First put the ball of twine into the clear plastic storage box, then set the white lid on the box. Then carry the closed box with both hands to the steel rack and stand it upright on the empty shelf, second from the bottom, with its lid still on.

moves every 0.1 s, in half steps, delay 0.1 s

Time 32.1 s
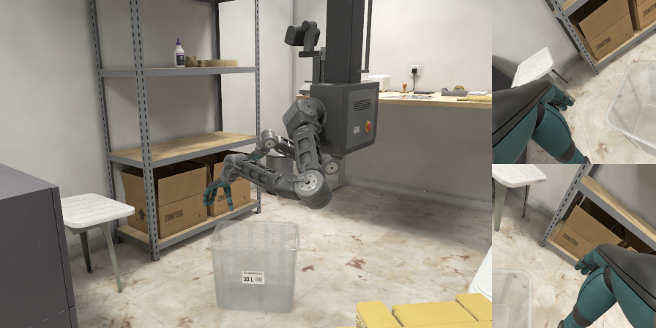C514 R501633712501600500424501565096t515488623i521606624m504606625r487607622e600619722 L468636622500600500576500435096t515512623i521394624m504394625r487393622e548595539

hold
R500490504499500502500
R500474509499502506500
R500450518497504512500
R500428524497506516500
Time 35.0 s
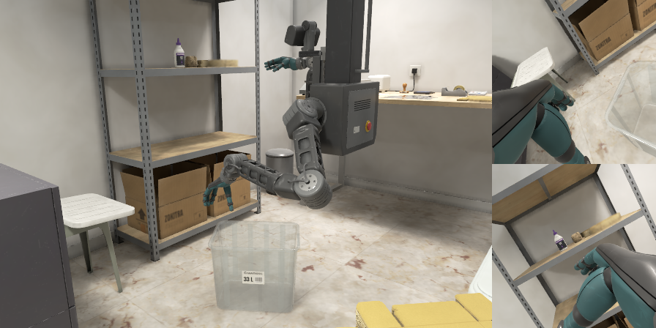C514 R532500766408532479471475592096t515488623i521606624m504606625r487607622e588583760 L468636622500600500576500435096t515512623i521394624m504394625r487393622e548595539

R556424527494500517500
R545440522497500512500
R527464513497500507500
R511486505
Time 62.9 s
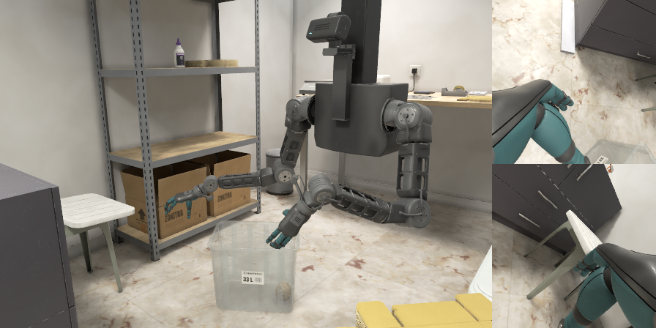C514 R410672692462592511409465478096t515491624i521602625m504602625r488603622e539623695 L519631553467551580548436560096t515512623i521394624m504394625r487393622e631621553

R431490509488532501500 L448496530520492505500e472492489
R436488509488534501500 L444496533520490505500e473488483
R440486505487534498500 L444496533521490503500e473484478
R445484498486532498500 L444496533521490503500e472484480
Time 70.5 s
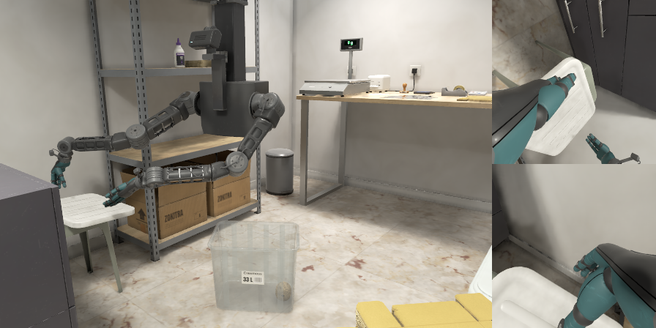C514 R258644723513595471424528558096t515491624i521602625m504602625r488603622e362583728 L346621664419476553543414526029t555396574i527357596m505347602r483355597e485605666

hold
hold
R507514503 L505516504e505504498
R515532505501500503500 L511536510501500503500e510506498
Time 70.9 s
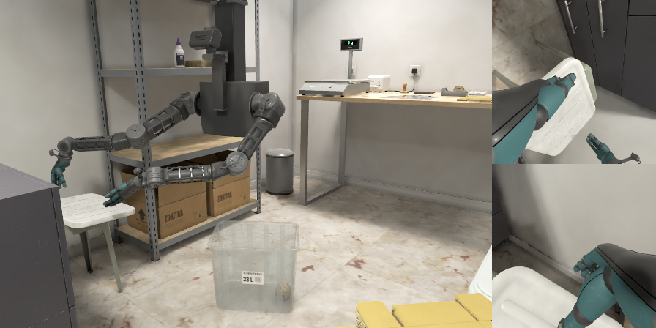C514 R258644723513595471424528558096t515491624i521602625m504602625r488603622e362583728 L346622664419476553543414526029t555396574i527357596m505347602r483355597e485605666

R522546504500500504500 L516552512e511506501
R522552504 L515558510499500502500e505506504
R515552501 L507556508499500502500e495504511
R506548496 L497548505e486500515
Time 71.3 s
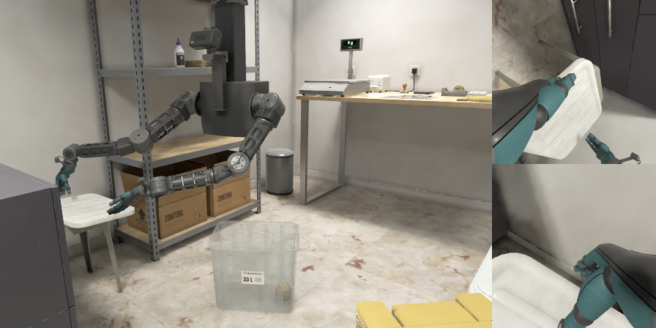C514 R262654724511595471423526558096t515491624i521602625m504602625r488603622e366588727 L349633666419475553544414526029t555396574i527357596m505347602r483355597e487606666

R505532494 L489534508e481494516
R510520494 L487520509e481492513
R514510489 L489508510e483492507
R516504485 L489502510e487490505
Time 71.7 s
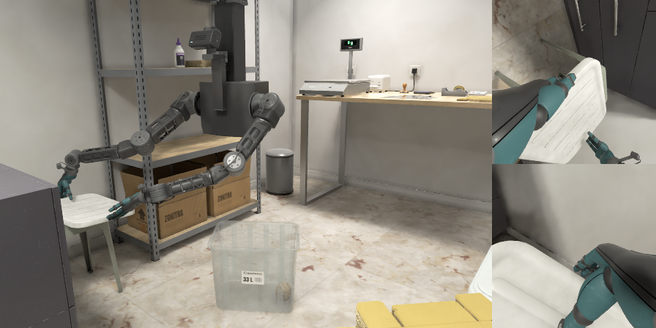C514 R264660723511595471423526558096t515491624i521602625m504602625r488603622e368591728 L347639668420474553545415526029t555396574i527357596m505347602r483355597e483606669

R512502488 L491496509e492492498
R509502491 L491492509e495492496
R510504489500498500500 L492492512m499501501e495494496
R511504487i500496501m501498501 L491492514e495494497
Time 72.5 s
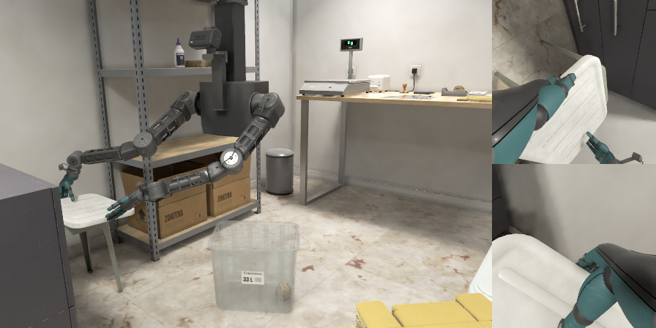C514 R267661721510595472423525558096t515491624i521607624m504606625r488605621e371593725 L345638669418476553543414529031t555396574i527357596m506343598r484352594e481602667

Ri499490503 Lm496503504
Ri499489503m500493501r500496501 L498492513m496504505r497504505
R511504487i500489503m500492501 L496488518m496504505
R513502486i500489503 L493484519r498504505
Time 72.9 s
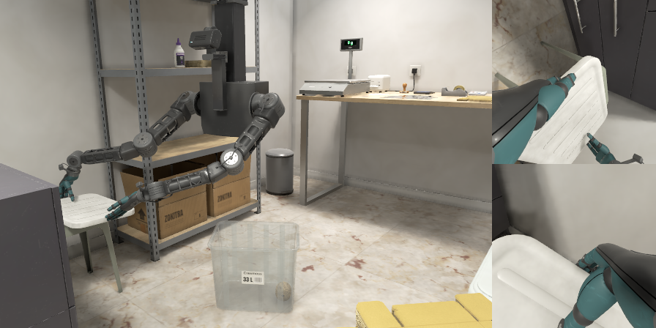C514 R267661721510595472423525558096t515491624i521605624m504605625r488604622e371593725 L345639669418477552543414529031t555396574i527357596m505344600r483354596e481603667

R514496485499500497500r500496500 L491476518507504503500m497505505e495492497
R512490484500500496500i499488503m500492501 L491466518509504504500e494486488
R508480484503498493500m500491501 L489456515512504503500e495482482
R505474485504498491500i499487503 L487450514512506503500m497507508e494478480
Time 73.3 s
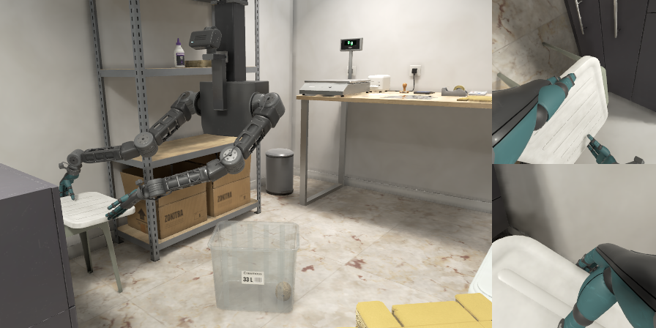C514 R268658721510596473423525559096t515491624i521605624m504605625r488604621e372592724 L345636669417479551540413529031t555396574i527357596m504344598r482352594e481599663

R504468487503500493500i500487503m500491501r500496501 L486444515512506503500m498507507r499507507
R504468487503500493500m500490501 L487442518514506502500m498507507r499507508
R509474486504498491500i500487503 L489448519514506502500m498506505r499508508
R509480486 L490456520m498507506
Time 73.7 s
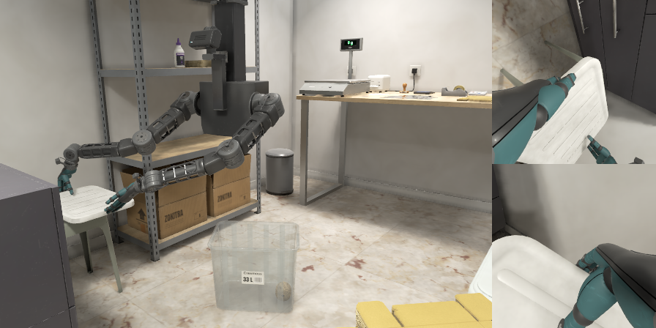C514 R267651720514596477424525560096t515491624i521604625m504604625r488603621e371589723 L344628667416480551536410525030t555396574i527357596m504345600r482354596e480590654

R507488486500498496500r500497501 L491468523510504507500m498505503
R508498488500500496500i499487503m501490501 Lr500508509
Lm498506505
Ri500487503 Lm499506507
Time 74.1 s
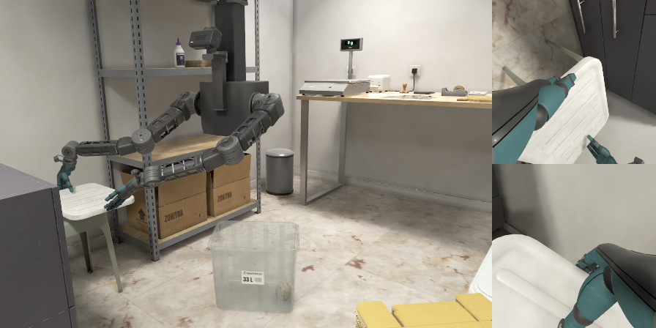C514 R267649720516596478425526560096t515491624i521603625m504603625r488602622e370588723 L343625667416481550535409524030t555396574i527357596m504345598r482353595e479586651

Lm499507508r500510511
L491486523
Ri499487503 Lm499507509r500511511
Ri499486503m500490501 Lr500511511
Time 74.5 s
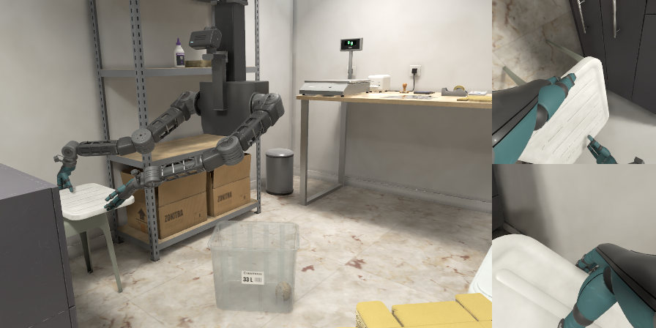C514 R267649720516596478425526560096t515491624i521603625m505603625r488602622e370588723 L343625666416481550535409524030t555396574i527357596m504345599r482353595e479586651

Ri499485503r499498501 Lm499507509r500511511 B500501500
Lm498505506 B500502499
Rm500490501 Lm498507508r500511511 B501503499
B501505499
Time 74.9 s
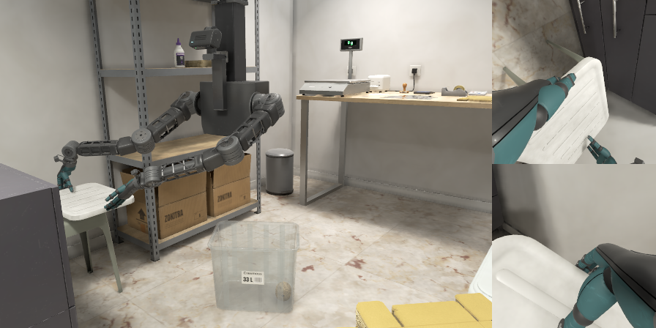C514 R268648721516596479425526561096t515491624i521602625m504602625r487602622e370588723 L344625666416481550535409524030t555396574i527357596m505345600r483355597e480586650

Rr500499500 Lm498508509 B501506499
Rm500491501 B501507498
B501508498
Rr501499500 Lr499510510 B501509498
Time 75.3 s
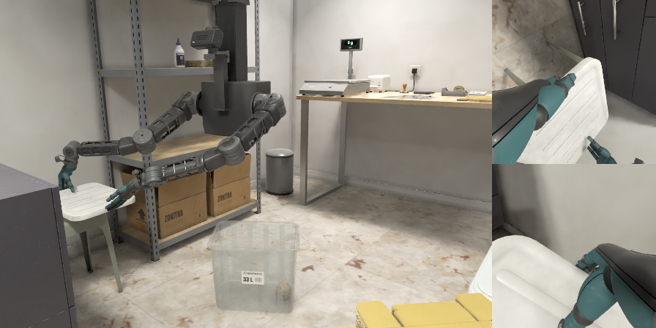C514 R270648719516596479425526561096t515491624i521602625m504602625r487602622e372588721 L345625665416481551535409524030t555396574i527357596m505346601r483355598e481586649

Lm498508508 B502509498
Rr501500500 B502510498
B501510497
B501510497
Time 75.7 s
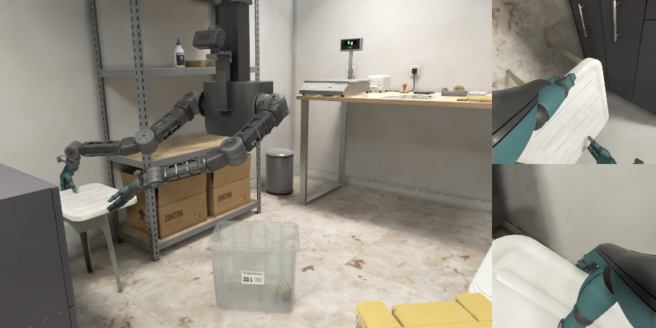C514 R272648718515596478425526561096t515491624i521602625m504603626r488603622e374588719 L348625663416481551535409524029t555396574i527357596m505347602r483356598e484586646

Lr499509509 B502510497
Rm500491500 B502510498
B501510498
B501510498
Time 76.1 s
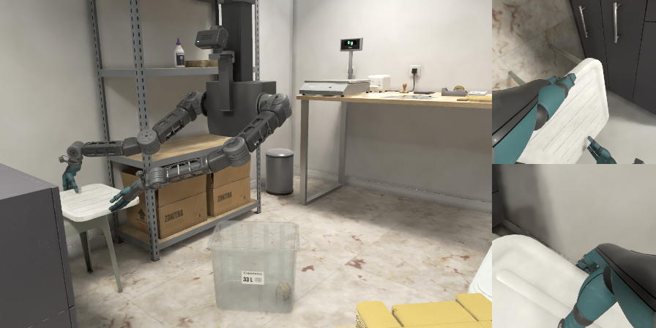C514 R276648717515596478426526562096t515491624i521603625m504603625r488603622e378588717 L351625661417481552535409524029t555396574i527357596m505347602r483356598e486586643

Lm498507507r499508508 B501509498
B501508498
Rr499500500 B501506498
B501505498
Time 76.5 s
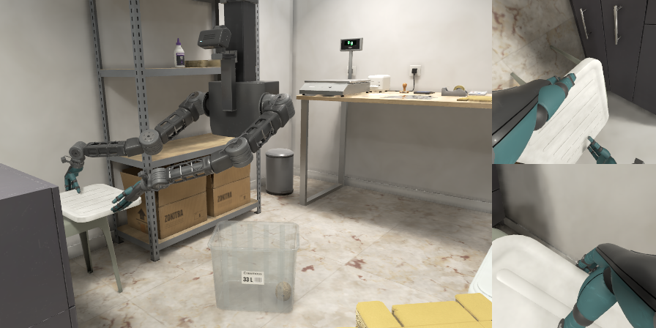C514 R279649716515596478426526562096t515491624i521603625m504603625r488603622e381588715 L354625659417481552535409523029t555396574i527357596m505347602r483356598e489586640

B501504499
Lm497506507 B500503500
Lr498508508 B500502500
hold
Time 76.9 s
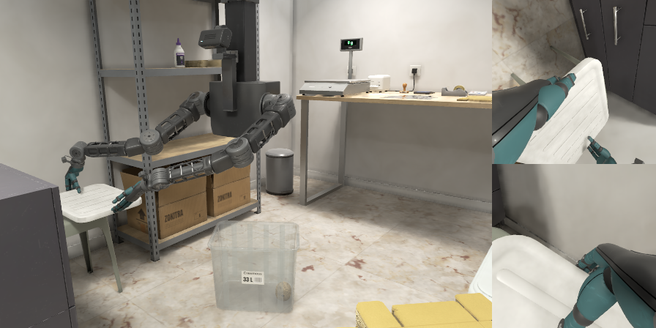C514 R280648715515596478426526563096t515491624i521603625m504603625r487603622e382588715 L354625659417481553535409523030t555396574i527357596m504346602r482355598e490586639

Lr499508508 B500501499
Rr501500500 B500502499
Rm500490501 B500504499
Lm499507507 B501505499
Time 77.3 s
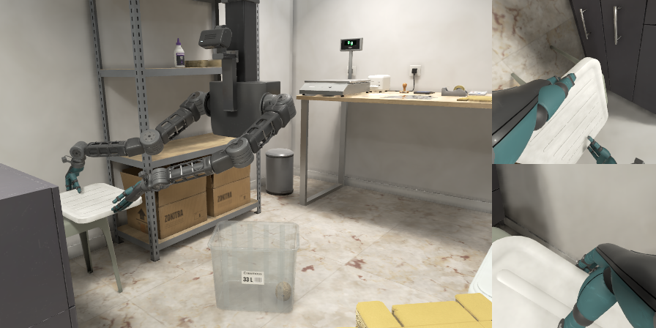C514 R280648715515596478427526563096t515491624i521603625m504603625r487603622e382588714 L354625659417481553535409523030t555396574i527357596m504346601r482355597e490586639

B501506499
B500507499
Lm499508508 B501508498
B502509497
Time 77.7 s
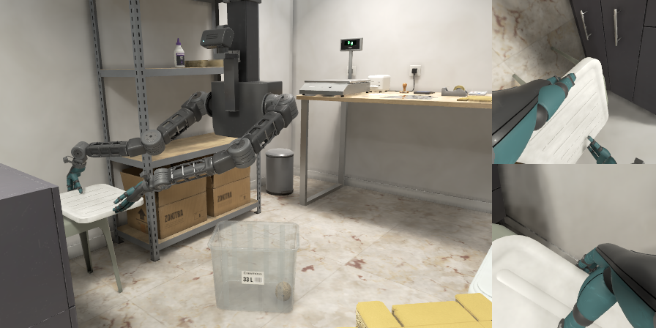C514 R282648714515596478427526563096t515491624i521603625m504603625r488603622e384588713 L357625657417481553535409523030t555396574i527357596m504346601r482355597e492586637

Lm499508509 B501509497
B501510498
B501510498
B501510498
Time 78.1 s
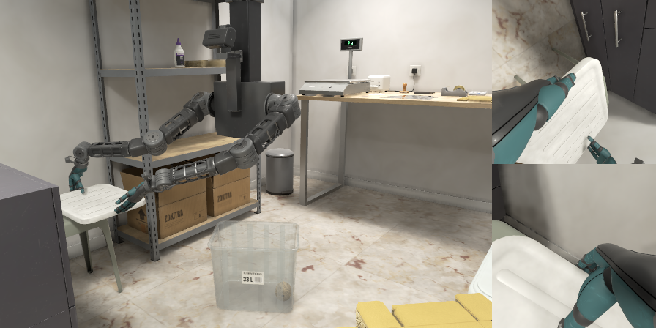C514 R285648713515596478427526564096t515491624i521603625m504603625r488603622e387588711 L359625656418481554536409523030t555396574i527357596m504346601r482355597e494586634

B501510497
Lm498508508 B501510497
B501510498
B501510498
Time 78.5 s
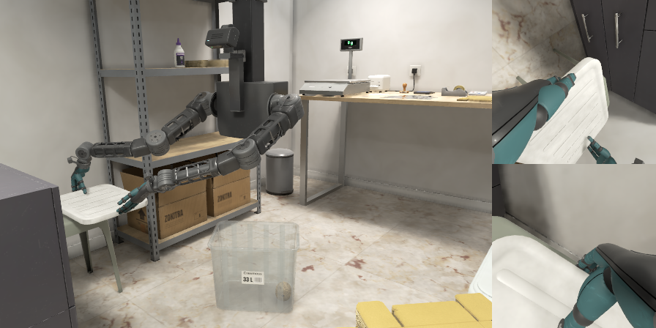C514 R289648712515596478428526564096t515491624i521603625m504603625r488603622e391588709 L362625654418481554536409523030t555396574i527357596m504346601r482355597e497586631

B501509498
Lm499508509 B501508498
B501507498
B501505499
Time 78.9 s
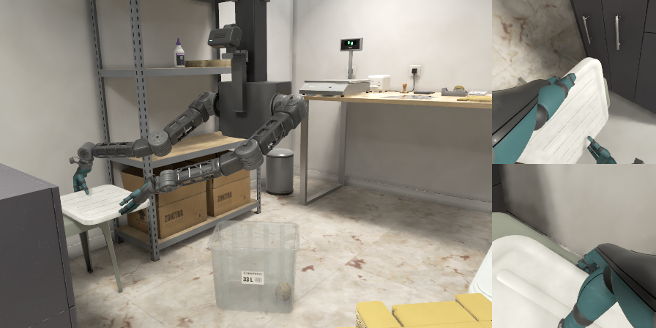C514 R292649710514596478428526565096t515491624i521603625m504603625r488603622e393588707 L365625652418481555536409522030t555396574i527357596m504346601r482355597e499586629

Lm498508508 B500504499
Lm498507507 B500503499
Lr499508508 B501502499
Lm498509508
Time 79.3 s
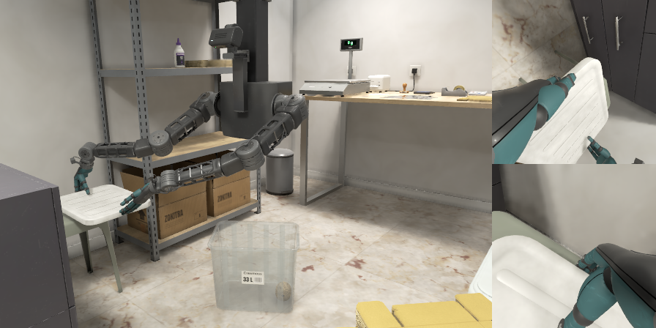C514 R293649710514596478428526565096t515491624i521603625m504603625r488603622e395588706 L366625652419481555536409522030t555396574i527357596m504346601r482355597e500586628

B500501500
Lm498509509 B500502500
Lm498510510 B500504499
B500505499
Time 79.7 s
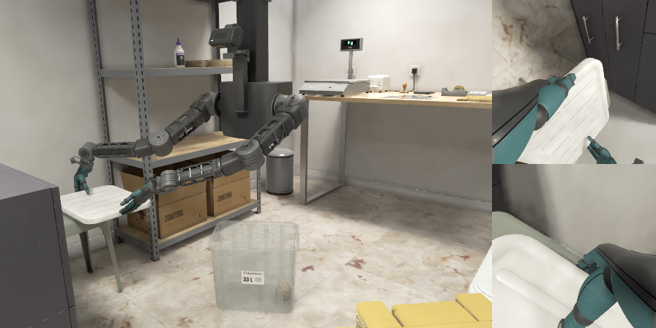C514 R293648710514596478428526565096t515491624i521603625m504603625r488603622e395588706 L366625651419481555536409522029t555396574i527357596m504347602r482355598e500586627

B501506499
B501507498
Lr499508507 B500508498
B501508498
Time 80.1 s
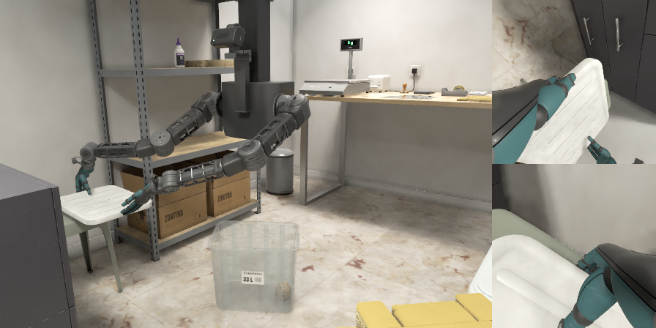C514 R295648709514596478429526565096t515491624i521603625m504603625r488603622e397588705 L367625650419481556536409522029t555396574i527357596m504347602r482356598e502586626

Rm501490501 Lr499507507 B501509498
Lm498510510r500508508 B500510497
B501510497
B501510498
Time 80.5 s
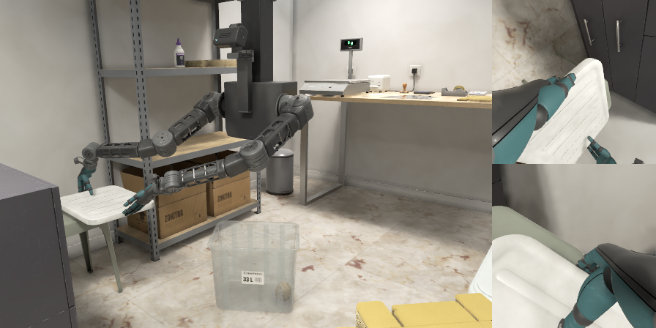C514 R298648708514596477429526566096t515491624i521603625m504603625r488603622e400588703 L370625648419481556536409522029t555396574i527357596m505347602r482356598e504586623

Rm500490501 B501510498
Lm498509510 B501510498
Lr499507507 B501510497
Lm498509509 B501510497
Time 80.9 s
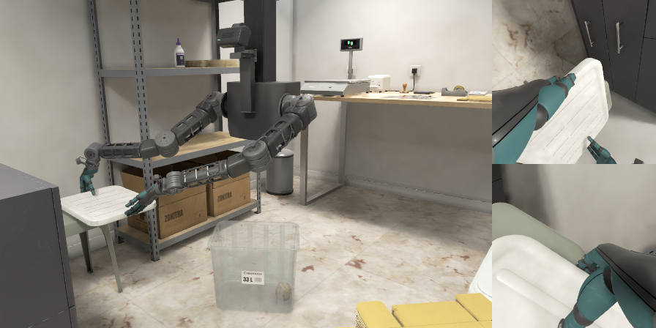C514 R301648706514596477430526566096t515491624i521603625m504603625r488603622e403588701 L373625646420481557536409522029t555396574i527357596m505347602r483356598e507586620

Ri499485503 Lm498508508 B500509498
B500508498
Lm497509509 B501507498
B501506499
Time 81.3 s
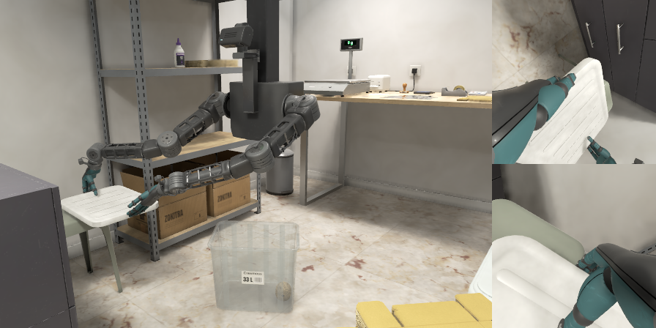C514 R305649706514596477430526567096t515491624i521603625m504603625r488603622e406588699 L376625645420481557537409521029t555396574i527357596m505347602r483356598e509586618

Lm497509509 B500505499
B500504499
hold
hold
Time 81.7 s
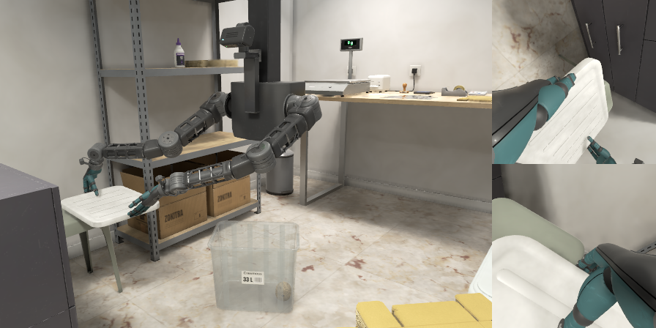C514 R306649705514596477430526567096t515491624i521603625m504603625r488603622e408588698 L377625644420481557537409521029t555396574i527357596m504347602r483356598e511586616

Lm497508508 B500501500
Rm500490501 B500503499
B500506498
Lr499507508 B501508498
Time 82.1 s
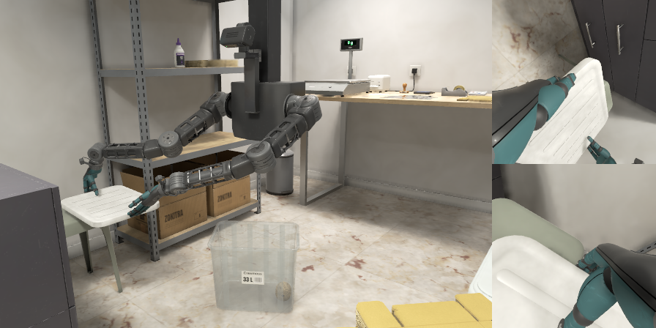C514 R306648705514596477430526567096t515491624i521603625m504603625r488603622e408588698 L377625644420481558537409521029t555396574i527357596m504347602r482356598e511586616

B501509498
Lr499506507 B500509498
Lm498509509 B500509498
B501508498
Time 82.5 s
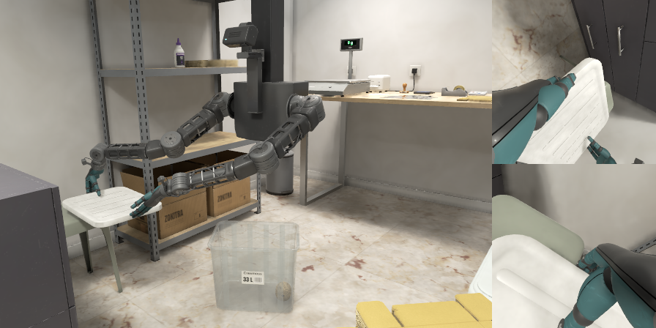C514 R309648703513596477431526568096t515491624i521603625m504603625r488603622e411588696 L380625642421481558537409521030t555396574i527357596m504346602r482355597e513586614

B501506499
hold
hold
hold
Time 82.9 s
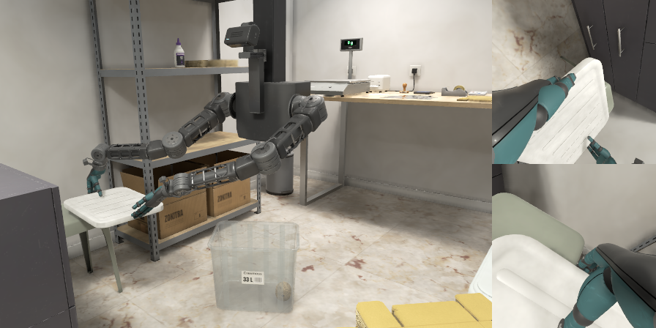C514 R311649702513596477431526568096t515491624i521603625m504603625r488603622e413588695 L381625641421481558537409521030t555396574i527357596m504346601r482355597e515586612

Rm500489500
Lm498510509r499507507
hold
hold
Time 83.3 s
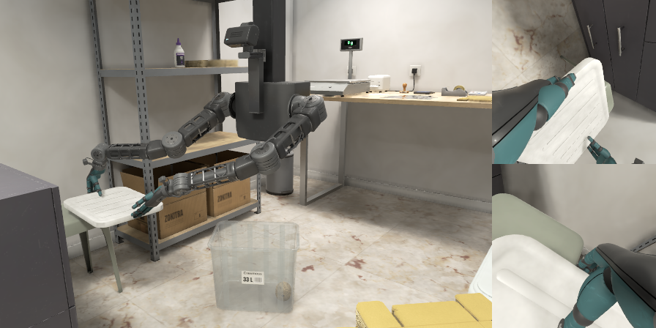C514 R311648703513596477431526568096t515491624i521603625m504602625r488603622e413588695 L381625641421481558537409521029t555396574i527357596m504347601r482355597e515586612

Lm498511510r499506506
Lm498511511
Rm500490501
hold
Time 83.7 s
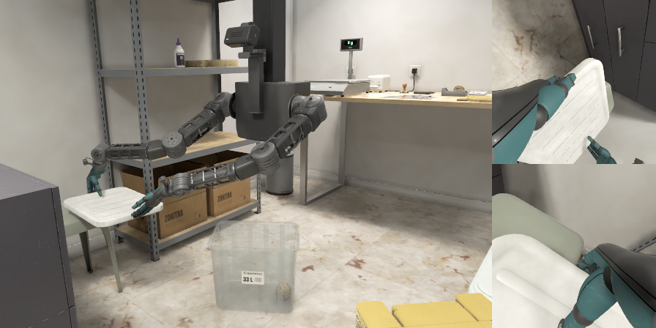C514 R311648703513596477431526568096t515491624i521602625m504602625r488603622e413588695 L381625641421481558537409521029t555396574i527357596m504347602r482355597e515586612

R514506480 L500486522r500506506
R526508468 L515488511m498510511
R542510454i500485503 L529490499
R555512444 L541492484m498510510
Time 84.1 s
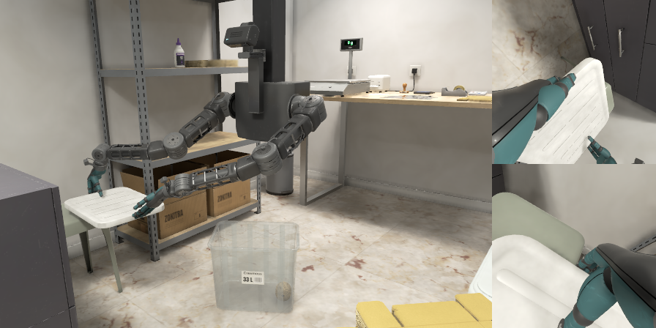C514 R313649701513596477431525568096t515491624i521603625m504603625r488603622e415588693 L384626639421481558537409521029t555396574i527357596m504347602r482355598e517586610

R560512440 L547494480m498510510
R560510440e558520463 L546494482m498509509
R559510442e557532478 L544494483m498510510
R558510444e557540492 L544492483
